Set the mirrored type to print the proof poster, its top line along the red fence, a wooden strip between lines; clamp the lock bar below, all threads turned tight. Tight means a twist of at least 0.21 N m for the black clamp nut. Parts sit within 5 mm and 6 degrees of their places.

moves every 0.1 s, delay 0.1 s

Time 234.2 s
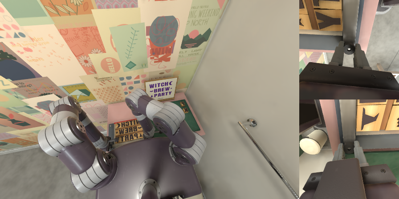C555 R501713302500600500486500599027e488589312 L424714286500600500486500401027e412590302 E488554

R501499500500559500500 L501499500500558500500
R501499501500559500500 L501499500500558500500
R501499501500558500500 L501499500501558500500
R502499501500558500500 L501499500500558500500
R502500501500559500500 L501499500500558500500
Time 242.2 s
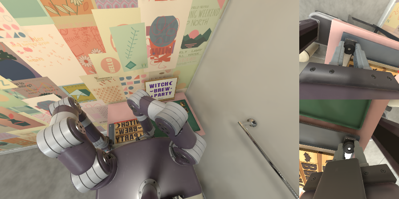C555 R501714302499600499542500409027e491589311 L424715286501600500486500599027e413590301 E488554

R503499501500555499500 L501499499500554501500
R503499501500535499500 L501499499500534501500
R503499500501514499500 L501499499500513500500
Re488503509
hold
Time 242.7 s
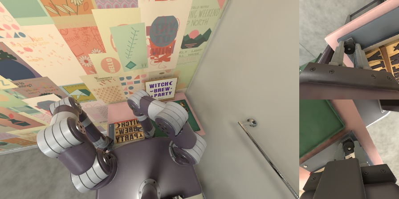C555 R501714302499600500480500402027e490589311 L424715286500600499547500588027e414590301 E488554

Re491502508
hold
hold
R503499500500500499511 L501499500500499500511
hold
hold
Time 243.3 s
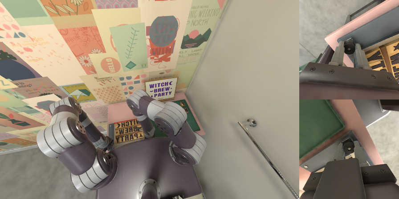C555 R501714302500600500480500402037e490589311 L424715286500600499547500589032e414590301 E488554

hold
R501500499500497500500 L500499499500496500500
R501500499500478500500 L501499499500477500500
R501499499500456500500 L501499499500456500500
R501499499500445500500 L501499499500446501500
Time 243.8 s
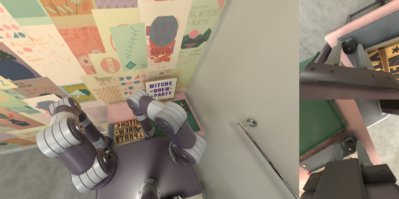C555 R501714302500600500492500400038e490589311 L424715286500600499534500594038e413589301 E488554

R501499499500444501500 L501499499500444501500
R501499500500444501500 L502499499500444500500
R501499500500444500500 L501499499500444500500
R501500499500443500500 L501499499500443500500
R501500499500443500500 L501499499500443500500
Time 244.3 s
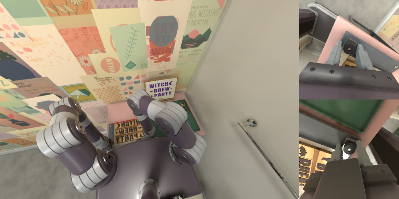C555 R501714302500600500581500441038e490589311 L424715286500600500438501579038e413590300 E488554

R501499500500444500500 L501499499500444500500
R500499500500444500500 L501499500500444500500
R501499499500444500500 L501499500500444500500
R501500499500444500500 L501499499500444500500
R501499499500444500500 L501499499500444500500
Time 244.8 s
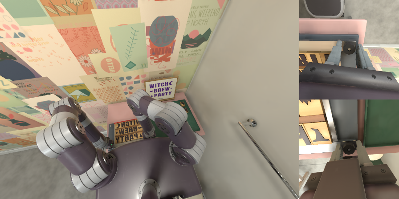C555 R501714302500600500592500540038e490589311 L424715286500600500401500487038e413589300 E488554

R501499499500443500500 L501499499501443500500
R501499499500443500500 L501499499501443500500
R501500499500444500500 L501499499500444500500
R501500499500444500500 L501500499500444500500
R502500499500444500500 L502500500500444500500
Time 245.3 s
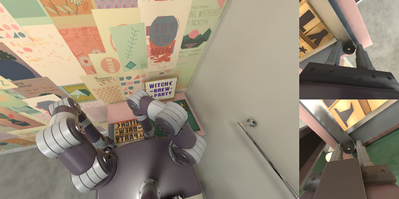C555 R501714302500600500503500600038e490589311 L424715286500600500470500405038e413590300 E488554

R502499499501444500500 L502499499500444500500
R501499499501444501500 L501499499500444500500
R501499499500443500500 L501499499501443500500
R501500500500443500500 L501499499501443500500
R501500500500444500500 L501499499500444500500
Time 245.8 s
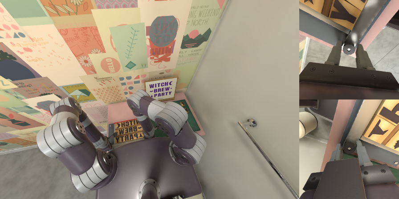C555 R501714302500600500421500562038e490589310 L424715286500600500559500419038e413590301 E488554

R501499499500444500500 L501499499500444500500
R501499499500444500500 L501499500500444500500
R501499499500446500500 L501499499500446500500
R501500499500460500500 L501499499500460500500
R501499499500476501483 L501499499500476500483
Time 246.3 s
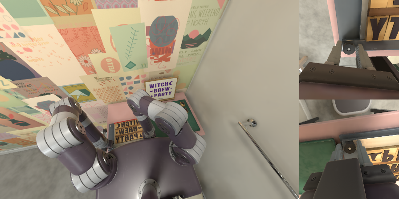C555 R501714302500600500409500458038e490589310 L424715286500600500599500516038e413590300 E488554

R501499499500489501500 L501499500500489501500
hold
hold
R502500500500504500500 L501499500500504500492
R502500500500524500492 L501499500500523500500
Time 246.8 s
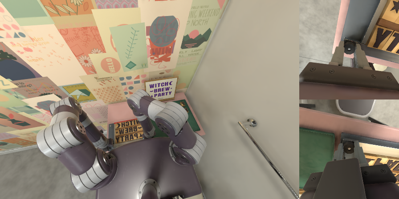C555 R501714302500600500416500445027e491589311 L424715286500600499595500530027e414590301 E488554

R502500500500545500500 L501499500500545500500
R502500500500555500500 L501499500500555500500
R502500500500558500500 L501499500500557500500
R502500500500558500500 L501499500500557500500
R502500500500558500500 L502499500500557500500
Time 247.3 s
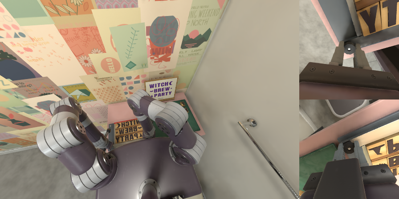C555 R501714303500600500403500525027e491589311 L424715286499600500586500448027e414590301 E488554

R502500500500558500500e497501501 L502499500500557500500
R502500500500559500500 L502499500500558500500
R501500500500559500500 L502499500500557500500
R501500500500558500500 L502499499500557500500
R501500500500558500500 L502499499500557500500
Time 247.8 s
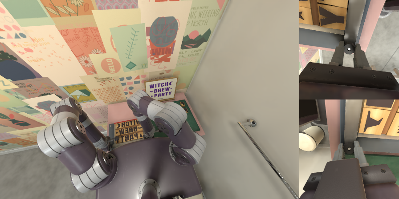C555 R501715302500600500474500597027e490590311 L424715286499600500498500400027e413590301 E488554

R501500500500558500500 L502499499500557500500
R501500500500558500500 L502499499500557500500
R501500501500558500500 L502499499500557500500
R501500501500558500500 L502499499500557500500
R501500501500558500500 L502499499500557500500
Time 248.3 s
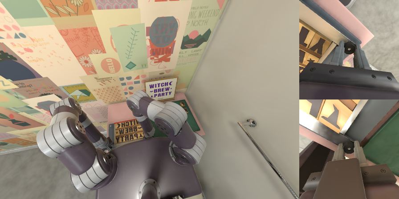C555 R501715302500600500570500571027e490590310 L424716286500600501413500451027e413590301 E488554

R502500501500558500500 L502499498500557500500
R502500501500558500500 L502499498500557500500
R502500501500558500500 L502499498500557500500
R502500501501558500500 L501499498500557500500
R502500501501558500500 L501499498500557500500
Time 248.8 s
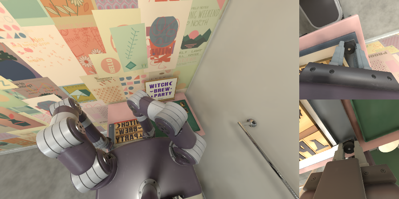C555 R501715302500600499599500485027e491590310 L424716286501600500409500542027e413590300 E488554

R502500501501558500500 L501499498500557501500
R502500501501558500500 L501499499500558501500
R502500501501559500500 L501499499500558501500
R502500500500560500490 L501499499500559500500
R501500500500555500490 L501499499500555500490
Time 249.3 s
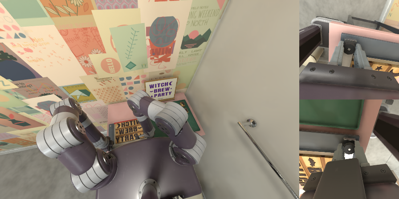C555 R501715302500600500527500404030e491590310 L424716286500600500500500600030e413590300 E488554

R500500500500535500500 L501500499500535500500
Re495500502
L501500499500502500500
hold
L501500499500501500492
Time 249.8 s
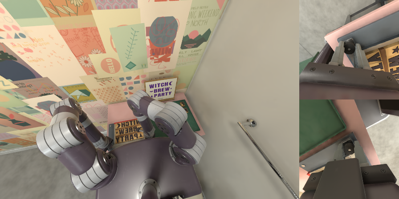C555 R501715302500600499486499401028e490590311 L424716286500600500541500591027e413590300 E488554

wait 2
L501500499500517500500
L501500499500531500500
L501499499500525500500
L501499500500510500490
L500499500500503501490
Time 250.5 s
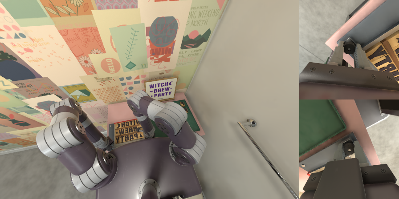C555 R501715302500600499486499401028e490590311 L424716286500600500564500577029e413590300 E488554

L500499500500501501490
hold
hold
R500499501501501500516 L500499500500500500515
hold
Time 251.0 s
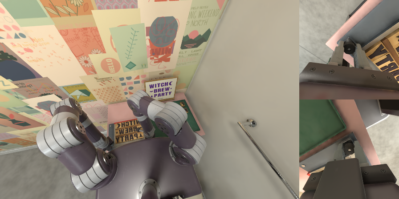C555 R501715302500600499486499401028e490590311 L424716286500600500566500575033e413590301 E488554

hold
R501500499
R501494499 L502494499
R501485499 L502484499
R502474501500497500500 L499474500500498500500
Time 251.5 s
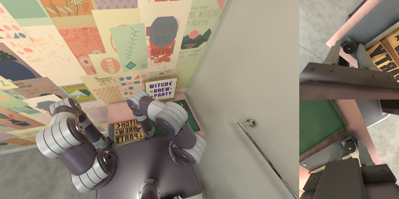C555 R501712302500600500485500401044e491587310 L424713286500600500566500575044e414587300 E488554

R504467506500492500500 L495467503500493500500
R508462514500485500500 L490462509500486500500
R512460522499478500500 L483459516500478500500
R512464524499476500500 L481463517500475500500
R510472519500480499500 L485472513499480500500
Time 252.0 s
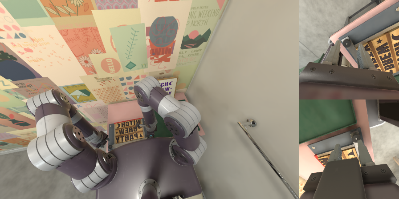C555 R505693311499600500514500401044e503567312 L417694292500600500542500591044e416566293 E488554

R506483512500487499500 L491483508499488500500
R503492505 L496492503500494500500
hold
hold
hold
